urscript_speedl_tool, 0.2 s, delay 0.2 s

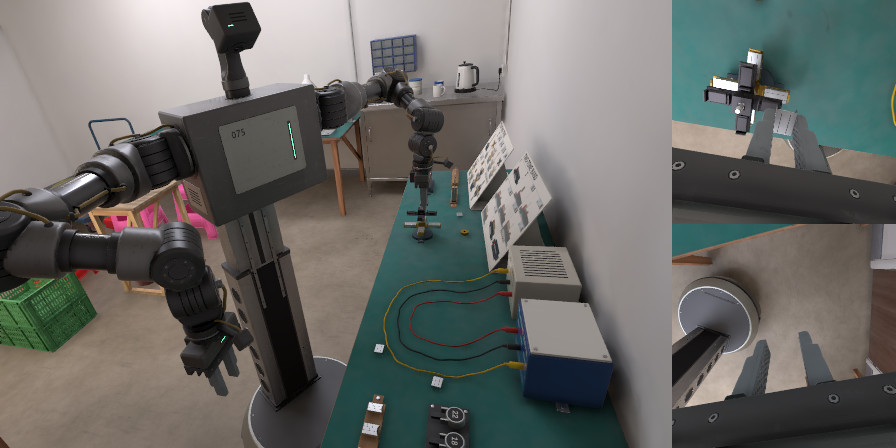R -281 563 502, 0 100 0, -27 0 -96, 33. L 237 604 1250, 0 100 0, -31 0 -95, 21. Base. Camera 780, -6 46 88, 99 13 0

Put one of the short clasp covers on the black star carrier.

speedl(in_tool([0.000, 0.000, 0.000, 0.00, 0.00, 0.00]), a=5) # right
rq_move(178) # right
speedl(in_tool([-0.084, -0.089, 0.094, 0.00, 0.00, -0.02]), a=5) # left
rq_move(255) # left
set_base([0.000, 0.000, 0.00])
